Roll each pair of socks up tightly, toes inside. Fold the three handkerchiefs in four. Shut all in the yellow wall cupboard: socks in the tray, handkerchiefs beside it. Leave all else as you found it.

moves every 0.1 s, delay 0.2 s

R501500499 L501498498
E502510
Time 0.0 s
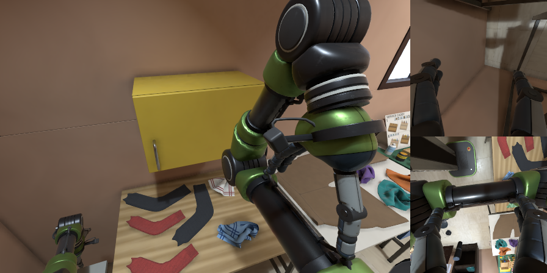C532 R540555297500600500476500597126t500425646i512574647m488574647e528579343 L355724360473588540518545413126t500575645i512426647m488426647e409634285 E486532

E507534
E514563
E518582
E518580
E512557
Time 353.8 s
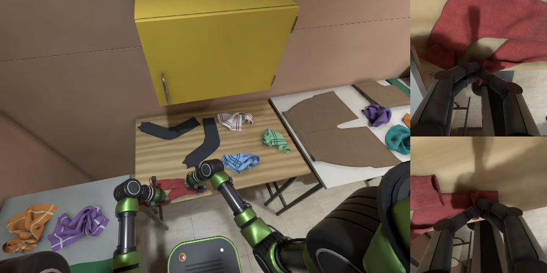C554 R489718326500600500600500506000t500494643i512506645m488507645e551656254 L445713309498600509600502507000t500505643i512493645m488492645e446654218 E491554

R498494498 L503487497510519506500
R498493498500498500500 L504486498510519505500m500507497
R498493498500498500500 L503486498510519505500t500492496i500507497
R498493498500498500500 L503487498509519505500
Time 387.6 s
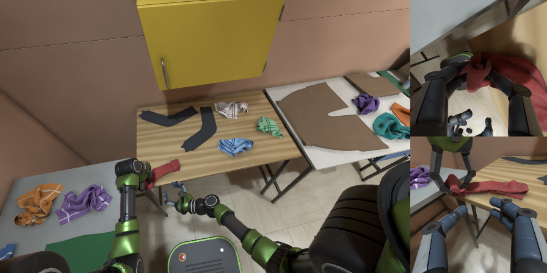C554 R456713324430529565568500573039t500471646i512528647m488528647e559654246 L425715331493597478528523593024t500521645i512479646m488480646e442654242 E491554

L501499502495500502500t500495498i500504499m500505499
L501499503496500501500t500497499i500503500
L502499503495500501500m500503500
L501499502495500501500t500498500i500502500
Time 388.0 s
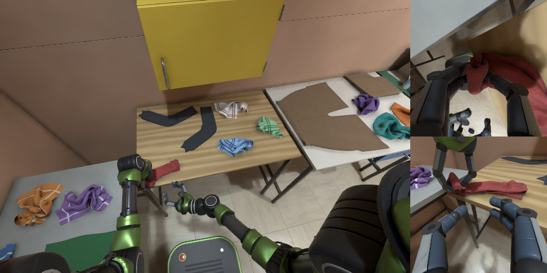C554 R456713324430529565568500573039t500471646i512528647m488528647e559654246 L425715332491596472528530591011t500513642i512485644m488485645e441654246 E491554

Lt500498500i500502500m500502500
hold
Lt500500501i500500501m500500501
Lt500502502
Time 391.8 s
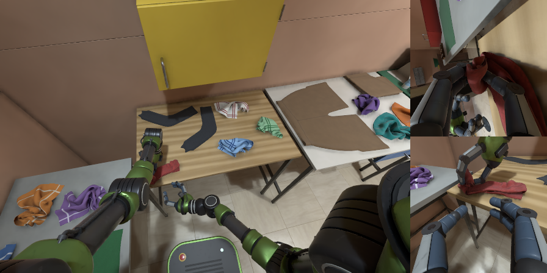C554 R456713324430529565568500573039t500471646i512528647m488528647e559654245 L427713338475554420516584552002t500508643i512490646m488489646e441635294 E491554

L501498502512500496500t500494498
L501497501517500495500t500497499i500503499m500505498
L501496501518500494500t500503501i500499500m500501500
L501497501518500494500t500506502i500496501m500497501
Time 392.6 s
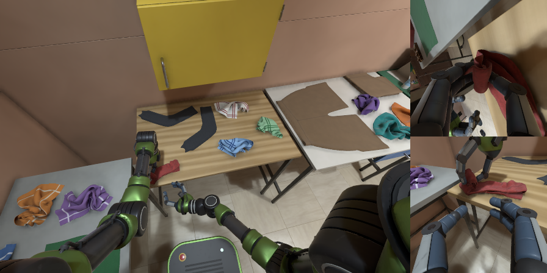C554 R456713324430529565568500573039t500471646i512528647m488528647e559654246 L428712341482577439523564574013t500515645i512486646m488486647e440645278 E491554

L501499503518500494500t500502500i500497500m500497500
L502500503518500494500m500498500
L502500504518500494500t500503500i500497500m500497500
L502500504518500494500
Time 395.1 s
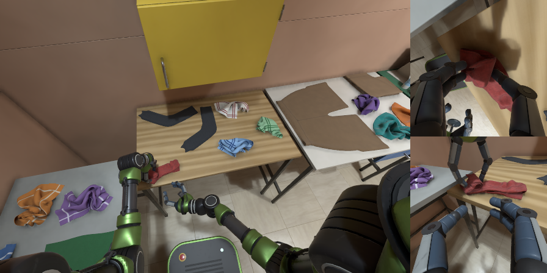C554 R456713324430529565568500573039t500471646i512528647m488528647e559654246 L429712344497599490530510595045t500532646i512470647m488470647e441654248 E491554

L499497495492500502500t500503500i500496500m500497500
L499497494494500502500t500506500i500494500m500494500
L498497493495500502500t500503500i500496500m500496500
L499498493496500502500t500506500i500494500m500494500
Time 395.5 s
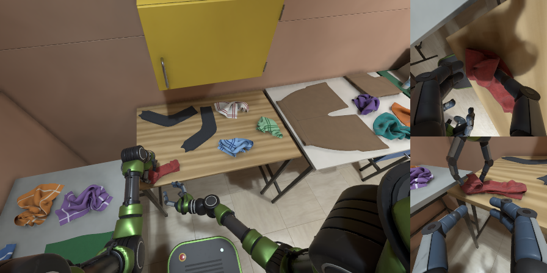C554 R456713324430529565568500573039t500471646i512528647m488528647e559654246 L429712343493597477529524593056t500537646i512464647m488464646e440653254 E491554

L498498492496500501500t500504500i500496500m500496500
L498498492496500501500t500506500i500494500m500494500
L498498493496500501500i500496500m500496500
L498498493495500502500t500505500i500495500m500494500
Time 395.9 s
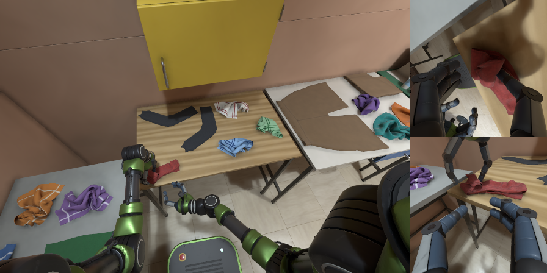C554 R456713324430529565568500573039t500471646i512528647m488528647e559654246 L428711341491596472528529591067t500542646i512459647m488459647e440653255 E491554

L499498493m500496500
L498498492497500501500
L498499490
L497499489
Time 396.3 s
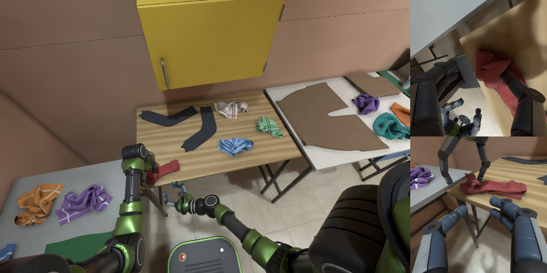C554 R456713324430529565568500573039t500471646i512528647m488528647e559654246 L427710339490594468528534590077t500548646i512454647m488453647e440653255 E491554

L497500489
L497499490501500500500
L498500490m500501500
L498500490t500496500i500503500m500503500
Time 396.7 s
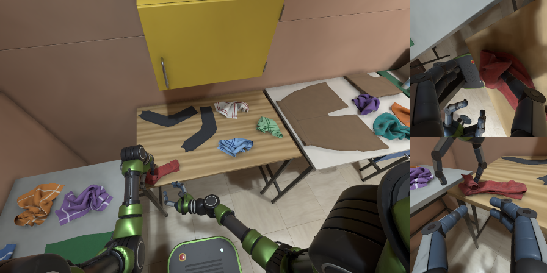C554 R456713324430529565568500573039t500471646i512528647m488528647e559654246 L426710336490594466528535589079t500548646i512453647m488452647e440653253 E491554

L498500489t500501500i500500499m500501500
L497500490501500500500t500496500i500503500m500504500
L497500490t500501500i500499500m500499500
L498500492m500499500
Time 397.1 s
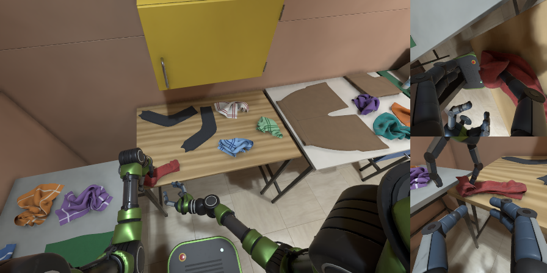C554 R456713324430529565568500573039t500471646i512528647m488528647e559654246 L425710333490594467528534590076t500547646i512454647m488454647e441654250 E491554

Li500499500
hold
hold
hold
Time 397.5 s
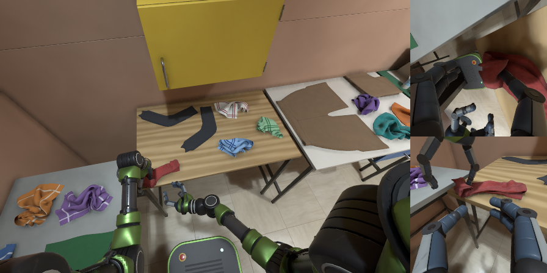C554 R456713324430529565568500573039t500471646i512528647m488528647e559654246 L425711330490594468528534590077t500547646i512454647m488454647e441654247 E491554

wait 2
L500499497
L499500495
L498500493
L498500492499500500500
L498500492
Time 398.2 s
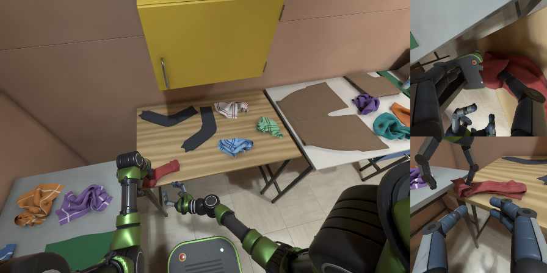C554 R456713324430529565568500573039t500471646i512528647m488528647e559654246 L424711329490594468528534590077t500548646i512454647m488454647e441654247 E491554

L498500492
L498500492
L498500492
L499500492499500500500
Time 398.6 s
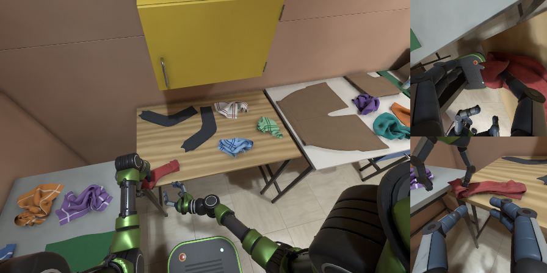C554 R456713324430529565568500573039t500471646i512528647m488528647e559654246 L424711327490594467528534590077t500548646i512454647m488454647e441654245 E491554

L499500492m500501500
L498500492t500497500i500503500m500503500
L498500493t500498500i500502500m500502500
L499500495t500496500i500503500m500503500
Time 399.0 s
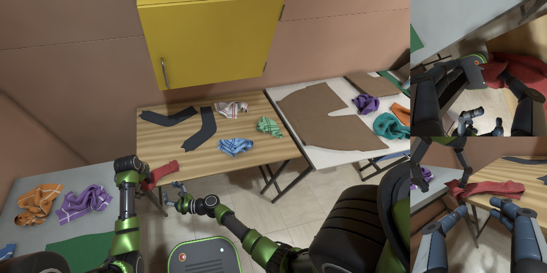C554 R456713324430529565568500573039t500471646i512528647m488528647e559654246 L423711325490594466528535589077t500548646i512454647m488454647e442654243 E491554

Lt500499500i500500499m500499500
Li500499500m500499500
L500499499t500501500i500499500m500499500
hold
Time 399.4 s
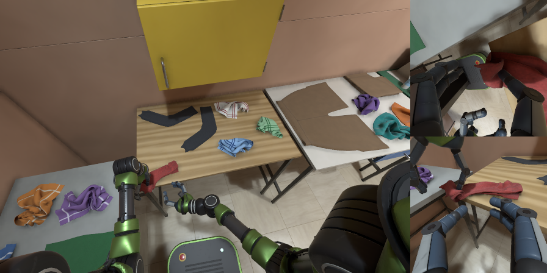C554 R456713324430529565568500573039t500471646i512528647m488528647e559654246 L423711323490594466528535589073t500545646i512455646m488455647e442654242 E491554

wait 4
L500502499506500498500
L500505498513500496500
L500507497518500495500t500496500i500503500m500503500
L500507497520500494500t500498500i500502500m500502500
L500507498521500494500t500496500i500504500m500504500
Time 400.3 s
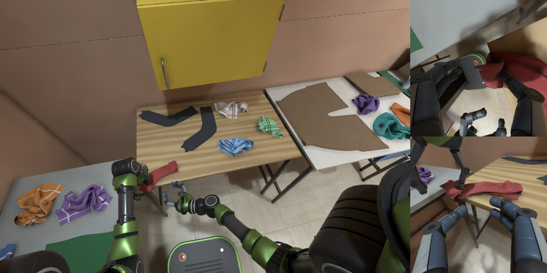C554 R456713324430529565568500573039t500471646i512528647m488528647e559654246 L422712323491595471529530591073t500546646i512455646m488455647e442654239 E491554

L500507498521499494500t500498500
L500507498521499494500t500497499
L500507498521500494500t500500499i500501500m500501500
L500507498521500494500
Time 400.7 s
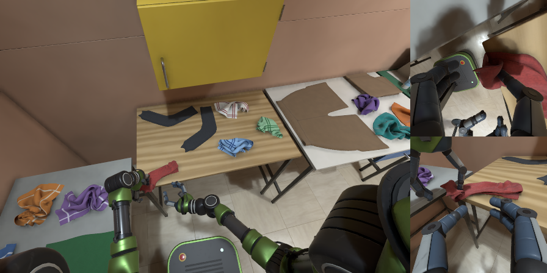C554 R456713324430529565568500573039t500471646i512528647m488528647e559654246 L423715324498600494530506595067t500542646i512458647m488458647e446654229 E491554

L500507498520500494500t500498500i500504500m500503500
L501506499517500495500t500496500i500503500
L501504500514500496500i500503500m500503500
L501502501512500497500
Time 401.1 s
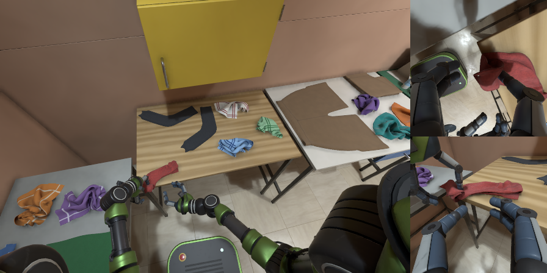C554 R456713324430529565568500573039t500471646i512528647m488528647e559654246 L423717324506598517529482594065t500541645i512460647m488460647e451653220 E491554

L501502502510500497500t500495500i500505500m500505500
L501501502510500497500t500499500i500501500m500501500
L501502502510500497500t500496500i500503500m500503500
L501502501510500497500i500503500m500503500
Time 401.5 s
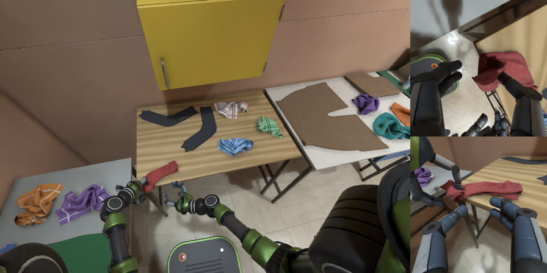C554 R456713324430529565568500573039t500471646i512528647m488528647e559654246 L423718325510594532528467590057t500537645i512463647m488463647e454652218 E491554

L501502502510499497500t500498500i500502500m500502500
L501501502510500497500t500494499i500505499m500505499
L501502502510500497500t500496500i500505500m500505500
L501501502510500497500t500496501i500505500m500505500
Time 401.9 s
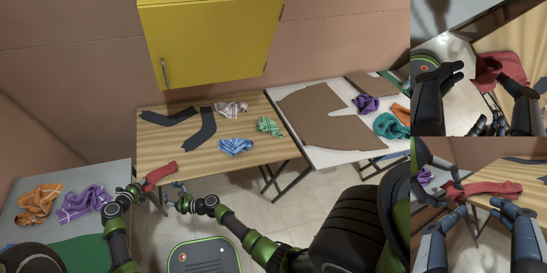C554 R456713324430529565568500573039t500471646i512528647m488528647e559654246 L423719326513590542527456586051t500534645i512466647m488466647e455652217 E491554

L501502502509500497500t500497501i500504501m500504501
L501500502t500496500i500505500m500505500
L501498502t500498500i500501500m500501500
L501497502500500500500t500494499i500504499m500504499
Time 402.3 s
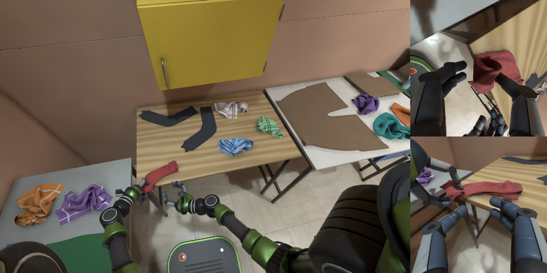C554 R456713324430529565568500573039t500471646i512528647m488528647e559654246 L424719327516584552525446580041t500529646i512471647m488471647e456651217 E491554

L501496502t500495500i500505500m500505500
L501496502498500501500
L501496501t500496500i500504500m500504500
L501496501497500501500i500505500m500505500
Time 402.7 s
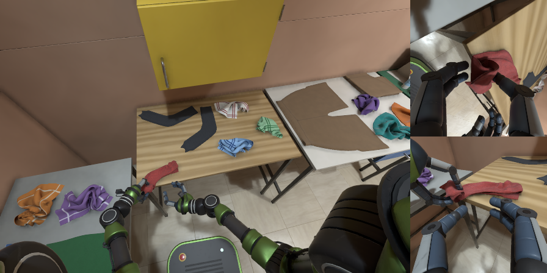C554 R456713324430529565568500573039t500471646i512528647m488528647e559654246 L424719328517583553525444579032t500524645i512475646m488475646e456652218 E491554

L501496501495500501500t500497499i500503499m500503499
L501495501494500502500t500493498i500506499m500506499
L501494501493500503500t500489497i500508498m500508498
L501494501493500503500t500491497
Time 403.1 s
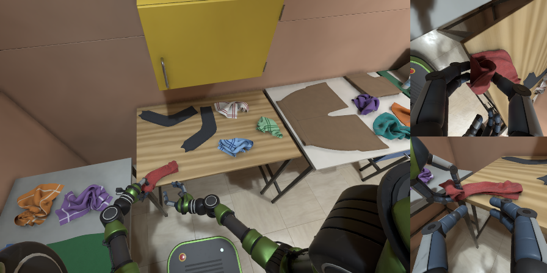C554 R456713324430529565568500573039t500471646i512528647m488528647e559654246 L424718328516585550525447581023t500520645i512480646m488480646e456652218 E491554

L501495501493500502500t500493498i500506498m500506498
L500496501t500499501i500503500m500502500
Lt500502502i500500501m500500501
Lt500501501i500500501m500500501
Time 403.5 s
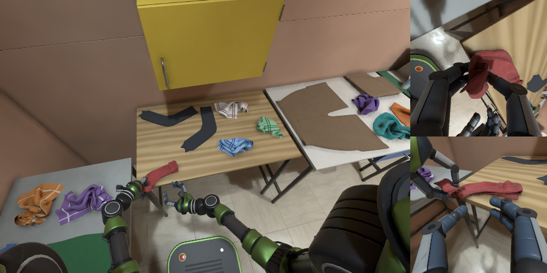C554 R456713324430529565568500573039t500471646i512528647m488528647e559654246 L424716329513589543527455585006t500510642i512487645m488488645e454652218 E491554

Li500501500
Li500501500
Lt500501501
Lt500498500i500502500m500502500
Lt500496499i500503499m500503499
Lt500495498i500504499m500504499
Lt500495499i500504499m500504499
Lt500496499m500504499
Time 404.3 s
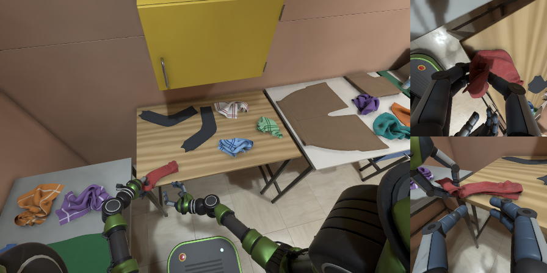C554 R456713324430529565568500573039t500471646i512528647m488528647e559654246 L424716329513590541527457586003t500509643i512489645m488489645e454652218 E491554

Lt500496499i500504499m500504499
Lt500495498i500505499m500505499
hold
L501499500496500501500t500494497i500505498
L501497502489500504500i500505498m500505498
L502496504483500506500i500506498
L502495505479500507500t500493498m500506498
L502495505478499507500
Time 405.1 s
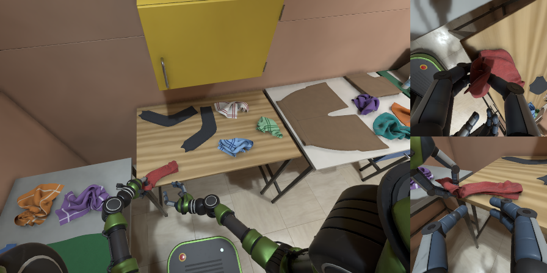C554 R456713324430529565568500573039t500471646i512528647m488528647e559654246 L424716329512592538527460588000t500508643i512491645m488491645e453652218 E491554

L501494505478499507500t500493497
L501495504478500507500t500492496i500508497m500507497
L501495504478500507500t500491496m500508497
L502496505478500507500
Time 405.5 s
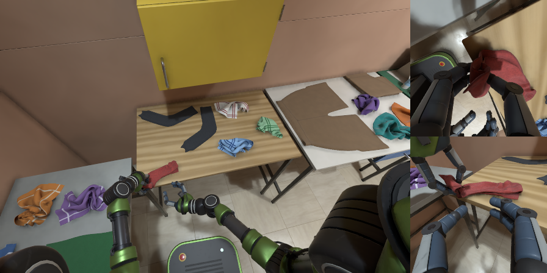C554 R456713324430529565568500573039t500471646i512528647m488528647e559654246 L425715330504599515529485594000t500507644i512491646m488491646e447654225 E491554

L502496506478499507500
L503497506478500507500
L503497506478500507500
L503498506478500507500
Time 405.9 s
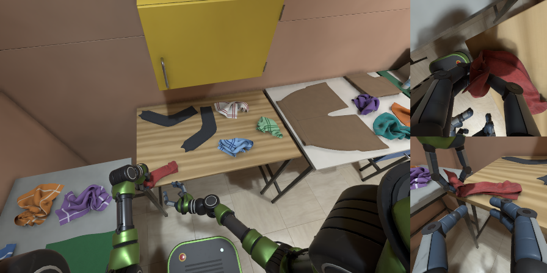C554 R456713324430529566568500573039t500471646i512528647m488528647e559654246 L425714331496599490529511595000t500507643i512491646m488491646e443655237 E491554

L502498507478500506500
L502498507478500506500
L502498507478500507500
L503498507478500507500
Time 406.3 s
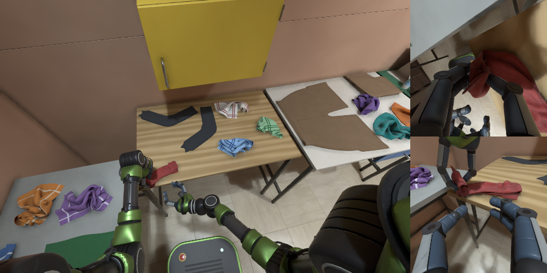C554 R456713324430529566568500573039t500471646i512528647m488528647e559654246 L426713333489593465527537589000t500506643i512491646m488491646e441653251 E491554

L503499507479500507500
L503500507479500507500
L503500507479500507500
L503500507479500506500
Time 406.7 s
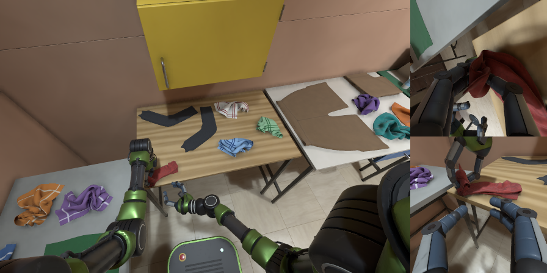C554 R456713324430529566568500573039t500471646i512528647m488528647e559654246 L426713335482580443524560577000t500506643i512491646m488491646e440649267 E491554

L503500508479500506500i500509496
L502500506483500505500
hold
L501499500496500502500
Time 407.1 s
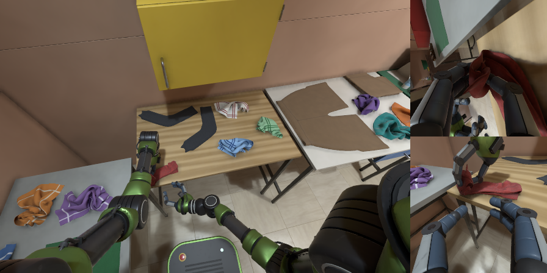C554 R456713324430529566568500573039t500471646i512528647m488528647e559654246 L427713337477562425518578559000t500506643i512491646m488491646e441641285 E491554

hold
hold
hold
hold
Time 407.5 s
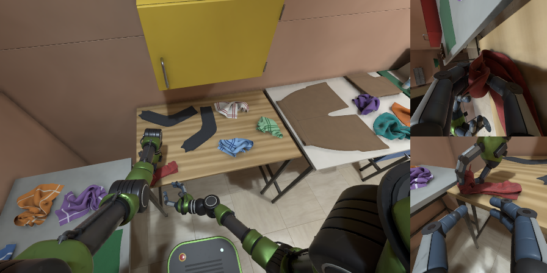C554 R456713324430529565568500573039t500471646i512528647m488528647e559654245 L427712337475554420516584552000t500506643i512491646m488491646e441636292 E491554

hold
hold
L499500497502500499500
L499500494504500498500
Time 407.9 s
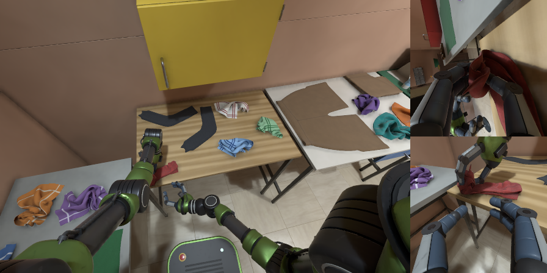C554 R456713324430529565568500573039t500471646i512528647m488528647e559654246 L427713338475554420516584552000t500506643i512491646m488491646e441636293 E491554

L498501492506500498500
L498501492507500498500
L498501492507500498500
L498501493507500498500
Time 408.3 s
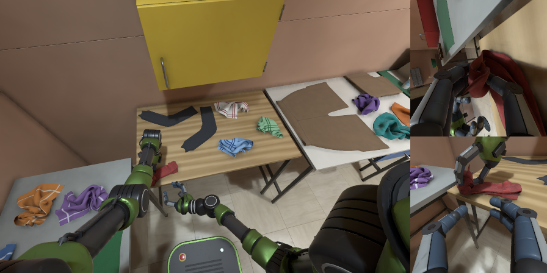C554 R456713324430529565568500573039t500471646i512528647m488528647e559654245 L427713337476557422517582555000t500506643i512491646m488491646e441639288 E491554

L499500496508500498500
L500498499510500497500
L501497502511500496500t500496498i500506497m500505497
L502497503512500496500t500503501i500501499m500500499
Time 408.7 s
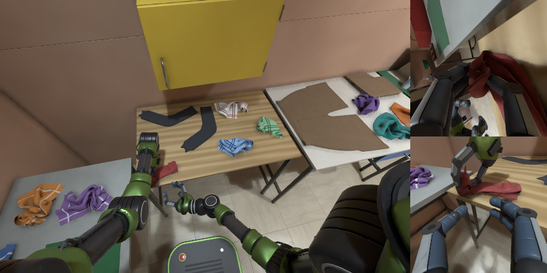C554 R456713324430529565568500573039t500471646i512528647m488528647e559654246 L426714335477564427519576562000t500506643i512491646m488491646e440643281 E491554

L502497504512500497500t500507502i500497500m500497500
L502497504512500497500t500510503i500494501m500494501
L501497503511500497500t500510502i500493501m500493501
L501497503511500496500t500505501i500496501m500496501
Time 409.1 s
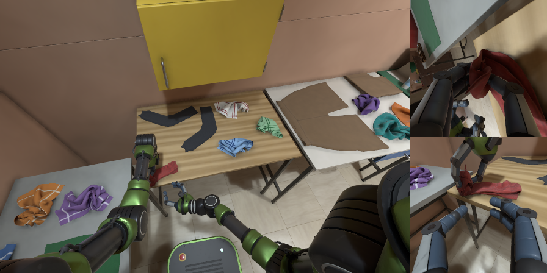C554 R456713324430529565568500573039t500471646i512528647m488528647e559654246 L427713336480574436522567571002t500509644i512490646m488490646e440647274 E491554

L502498503512500496500i500498500
L502498504512500496500t500502500i500497500m500497500
L502498504513500496500
L501499504513500496500t500503500i500497500m500497500
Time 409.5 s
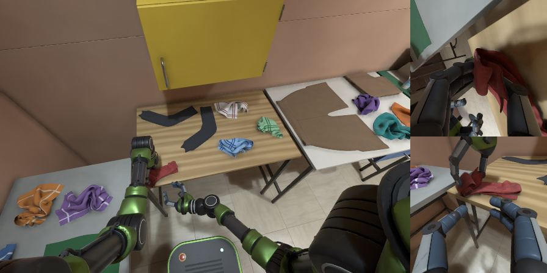C554 R456713324430529565568500573039t500471646i512528647m488528647e559654246 L427712338483583447524556579016t500517646i512484647m488484647e440649268 E491554

L501499503513500496500i500497500m500497500
L501500503513500496500t500503500i500497500m500497500
L502500504513500496500i500497500m500497500
L502500504514500496500t500503500i500497500m500497500
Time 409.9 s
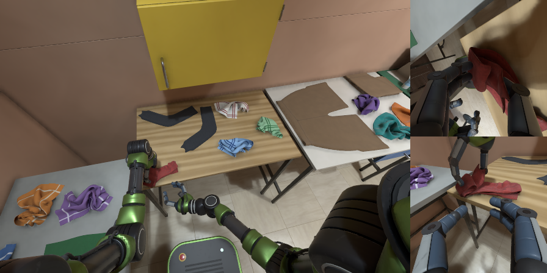C554 R456713324430529565568500573039t500471646i512528647m488528647e559654246 L428712340487590459527543586022t500520646i512481647m488481647e440651261 E491554

L502500504514500496500m500497500
L502500503514500496500m500498500
L501501502513500496500
L501501501512500496500
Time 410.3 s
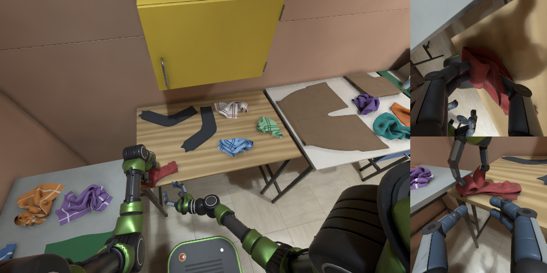C554 R456713324430529565568500573039t500471646i512528647m488528647e559654246 L428713342492596474528528592028t500523646i512478647m488478647e440653255 E491554

L500502499511500497500
L500501499511500497500t500502500i500498500m500498500
L500502498511500497500
L500501498510500497500
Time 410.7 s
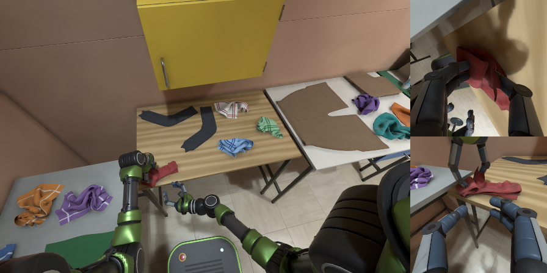C554 R456713324430529565568500573039t500471646i512528647m488528647e559654246 L429713343496599487529513595030t500524646i512477647m488477647e441654248 E491554

L500501498507500498500
L500500499
hold
hold
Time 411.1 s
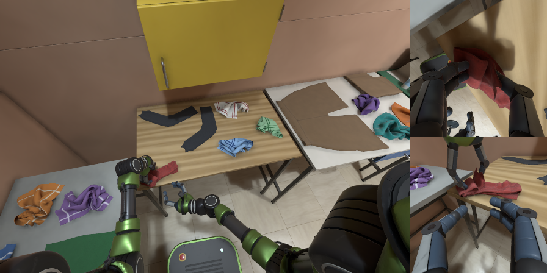C554 R456713324430529565568500573039t500471646i512528647m488528647e559654246 L429714343499600498530502596033t500525646i512476647m488475647e442654242 E491554

hold
R501495502496500498500t500502500i500499500m500498500
R501491506491501495500t500501500m500499500
R501488510487501493500t500505499i500497499m500496499
